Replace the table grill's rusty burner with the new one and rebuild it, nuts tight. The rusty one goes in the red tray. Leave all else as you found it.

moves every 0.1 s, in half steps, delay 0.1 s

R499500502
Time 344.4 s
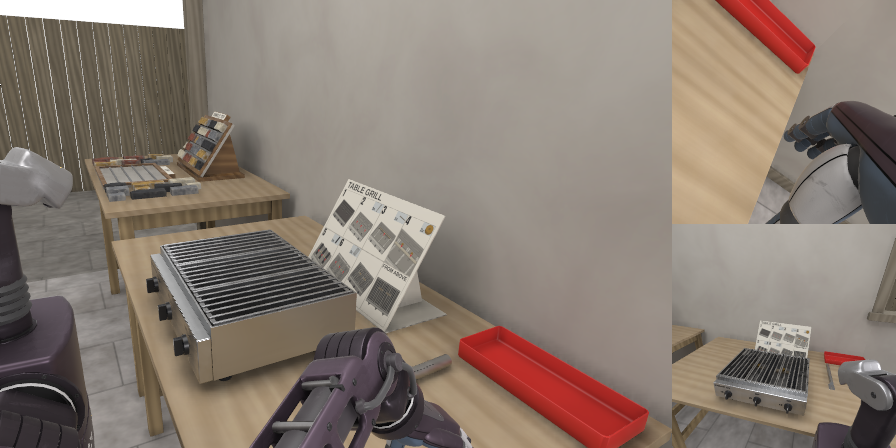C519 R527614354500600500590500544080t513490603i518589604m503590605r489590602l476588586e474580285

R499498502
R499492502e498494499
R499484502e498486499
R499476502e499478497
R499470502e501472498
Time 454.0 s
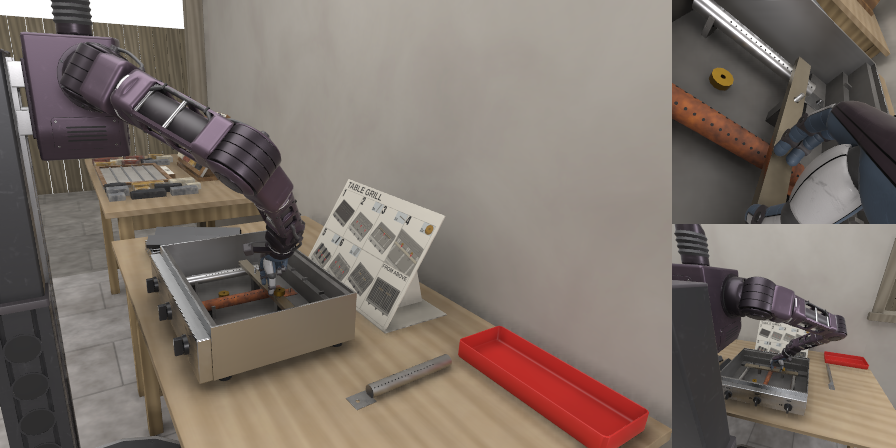C519 R466624494500600500465500594044t517513605i520570605m506570605r492534555l482533550e467538424

R522498490t497496500
R526500495t496497500
R524500496t495499500
R515498491t497503500i499499500m499499500
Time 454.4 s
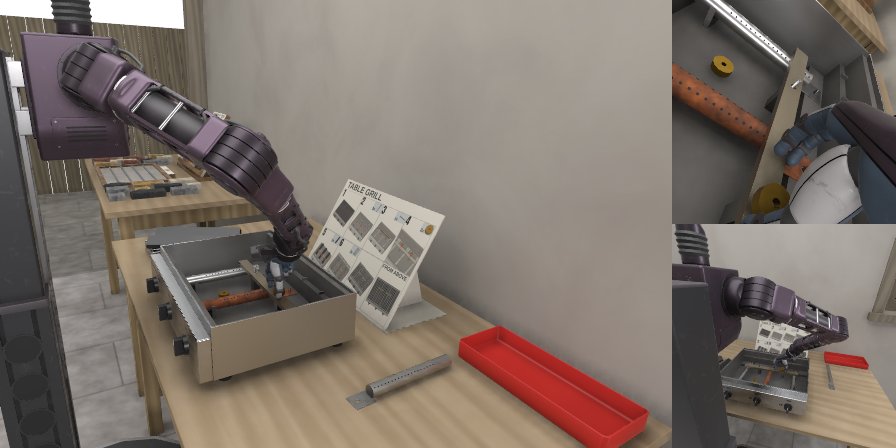C519 R471624491500600500465500594050t515507605i520570605m506570605r492534555l482533550e466538422

R504496482t499508499i499496500m499497499r500500499l500500499
R497496479t501514499i499493500m500494499r500500497l500500498
Rt500501500i500499500m500499500r500500501l500499500
Rt500505500i500496500m500496500r500500501
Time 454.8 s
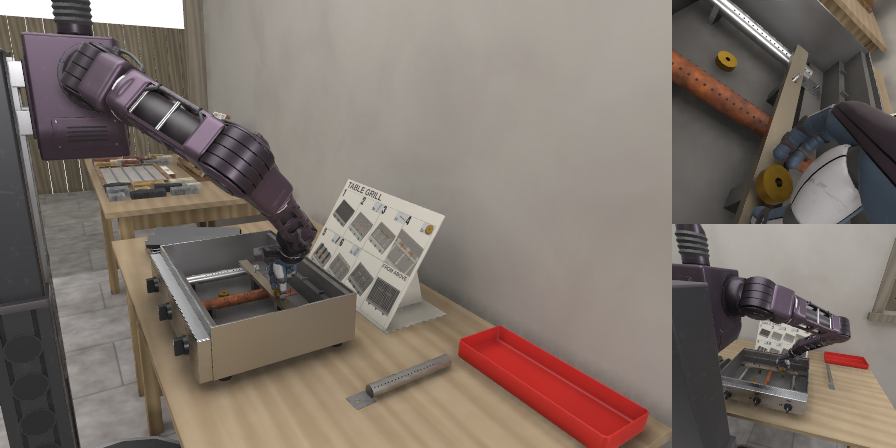C519 R472624488500600500465500594036t513516604i519565605m505566604r492534554l482533548e465538420

Rt499496501i501501501m500499501l500500501
Rt500510500i500488500m500489500l500500501
Rt500511500i500488500m500489500
Ri500491500m500489500
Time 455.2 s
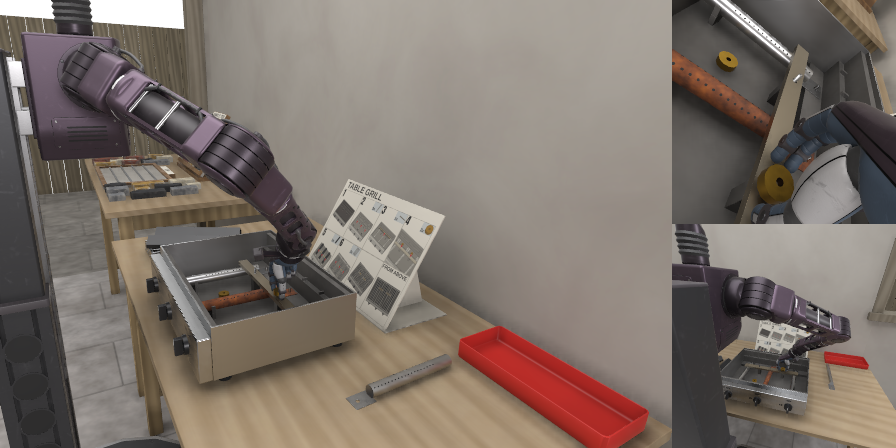C519 R472624488500600500465500594028t513519605i520559606m505560605r492534555l482533550e464538420

Rt500504499i500498499m500499500
Rt501509497i499496498m500499498r500500498l500500498
Rt501512496i499494498m500497498l501500498
R497494501t501509498i499495499m500497499r500500497
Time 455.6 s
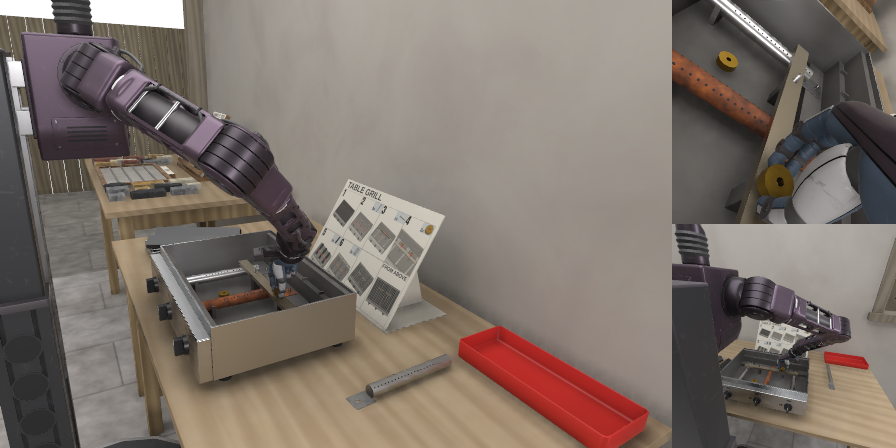C519 R472624488500600500465500594020t513523604i520556605m505556604r492534554l482533549e464538420

R497486501t501510498i499494499m500496499l501500498
R497480501r500500498
R499478502i499493498r500500498l500500498
R499482502m500495499r500500498l500500498
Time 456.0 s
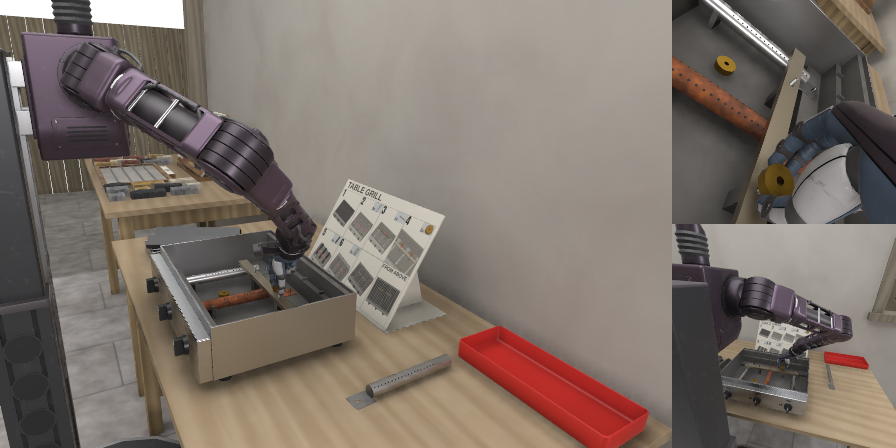C519 R472621488500600500465500594020t512523604i520556606m505556605r492534552l483533547e465537419

R499490502
Rm500496499r500500498l500500498
hold
hold
R460496480500488500500t502511497r499501498l500501499
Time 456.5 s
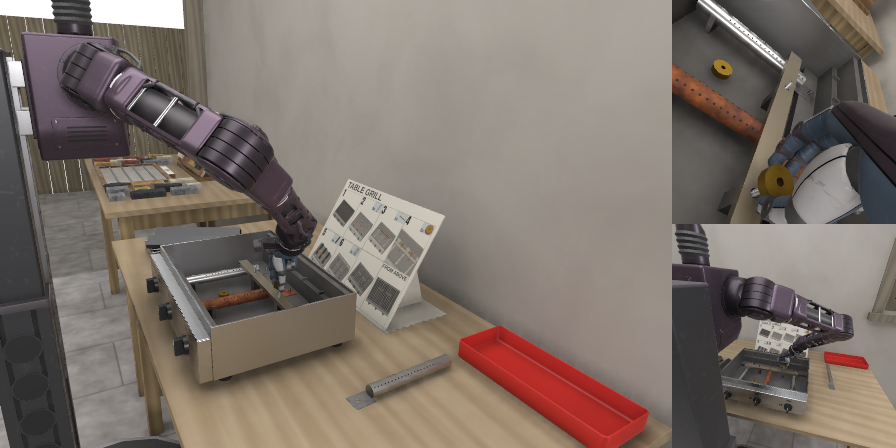C519 R472619488500600500465500594020t512523605i520556605m505556605r492534549l482533544e465535418

R424498460498476499500e484484464
R407508452500472500500e482490465
R418526458500474500500t501512496i499493498m500496498r500501499l500501499e485504479
R448560475500484500500t501514496i499492498m500495498e489530503
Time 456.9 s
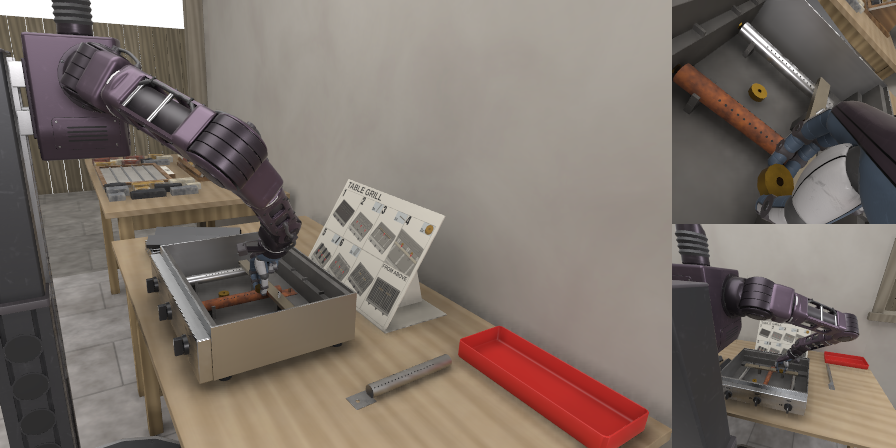C519 R460620481500600500453500588020t513523604i520556605m505556605r491534548l482534543e462534413

R476584490r500501499e494550522
R494578499t502514496r500501500l500501500
R499554502i499491498m500494498
R499526502
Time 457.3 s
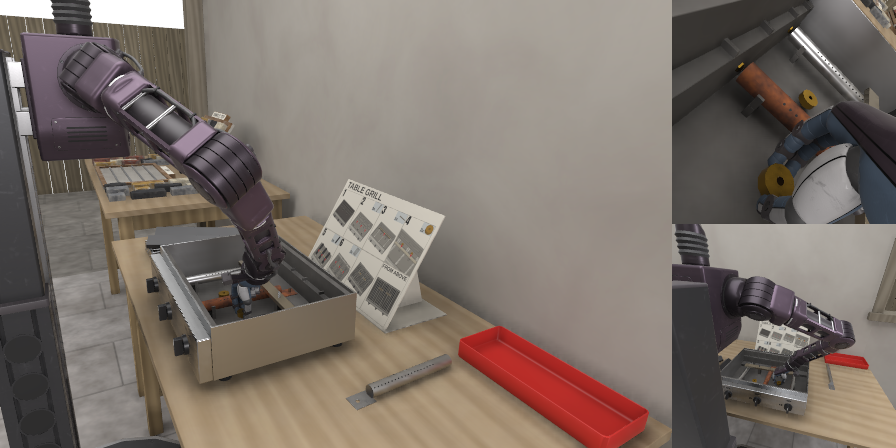C519 R453634478500600500447500585019t512524604i520556605m505556605r492536547l482535543e460542415

R499508502
R499500502
hold
hold
Rt501507498i499496499m500497499
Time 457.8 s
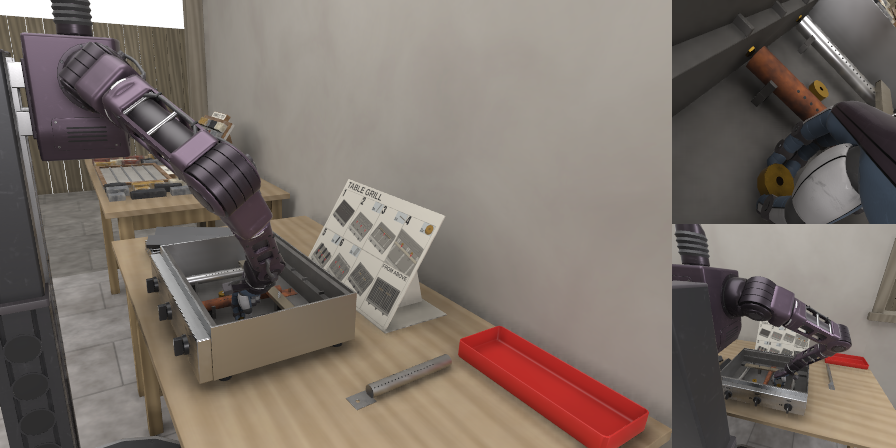C519 R453638478500600500447500585019t513523604i520555606m506555605r492536547l482535543e460544417

Rt500501500i500499500m500499500
Rt500498500i500502500m500502500
Rt500496500i500504500m500504500
Rt500494500i500508500m500508500r500500501l500500501
Rt500494500m500506500r500499504l500500503
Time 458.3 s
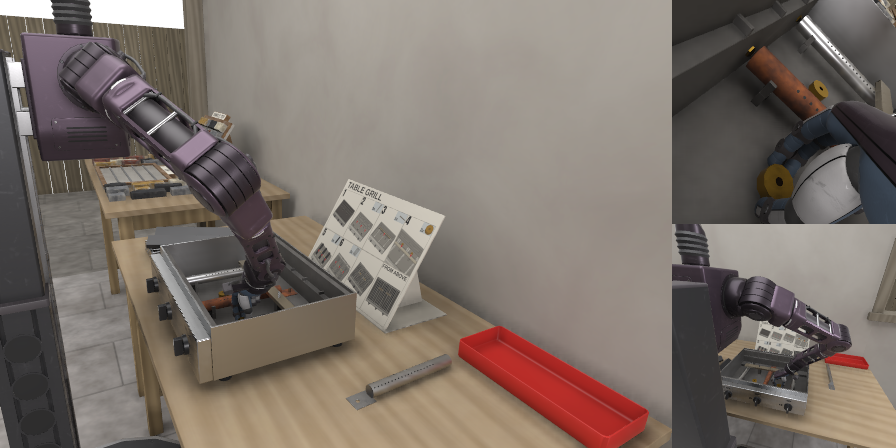C519 R453638478500600500447500585024t512521604i520557606m506558605r492536547l482535543e460544417

Rt500496500i500504500r500499503l500499503
Rr500499505l501498505
R499476502r500500503l500499503
R499430502r500500503
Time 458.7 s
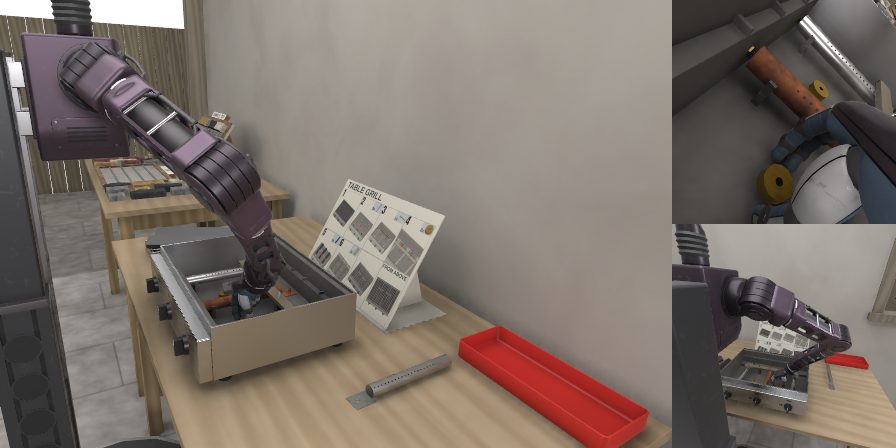C519 R453638478500600500447500585035t512515604i520564606m506563605r492535551l482534546e460544417

R500400504l500500501
R500394512500502500500r500500502e506436471
R503418518499512502500
R505454519499526502500r500499501l501500501
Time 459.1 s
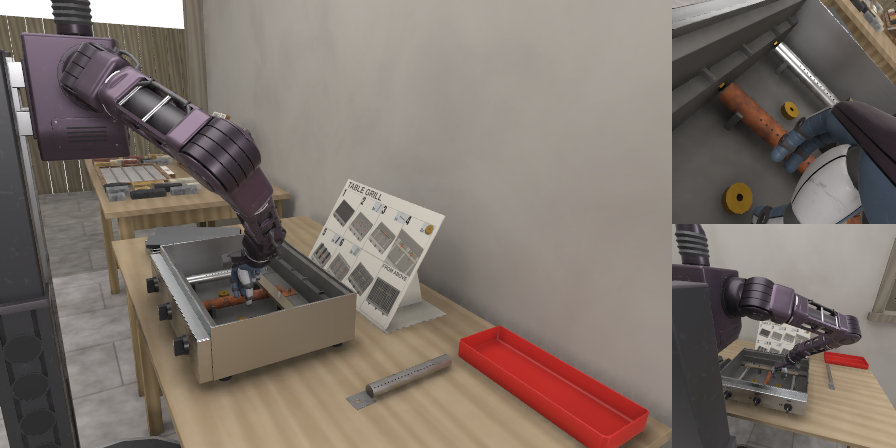C519 R454620479501600500448500585036t512515604i520564606m506563605r492535554l482534549e461533411

R503482518499536502500
R505490519500540500500
R505492522500540500500l500499501
R504496524500540500500
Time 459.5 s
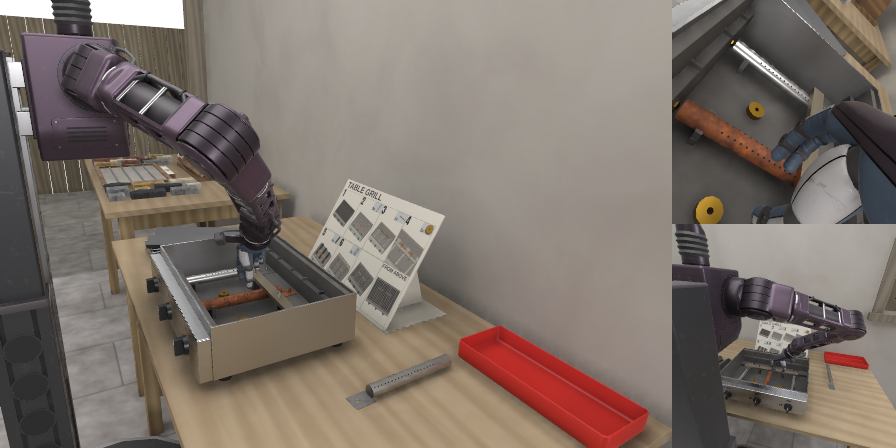C519 R455614482500600499468501595036t512515604i520564606m506563605r492534555l482533550e461530409

R503498525500540500500
R506498525500540500500
R508498526501542498500
R509498527501542498500
